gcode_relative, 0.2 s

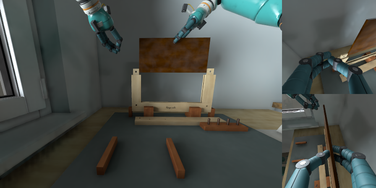R 533 -430 404, 44 53 -73, 79 -61 4, 1, tips 0 -4 144, 12 13 146, -12 14 145. L 648 -175 362, 51 -61 -60, -79 -62 -4, 0, tips 0 6 145, 12 -3 146, -12 -3 146. Base. Head -29 10. Camera 189 -46 235, 86 -48 -18, -49 -87 0

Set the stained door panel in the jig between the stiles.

T1 G91 G1 X-0.4 Y0.5 Z-0.7 A0.0 B0.0 C0.0 S0.0
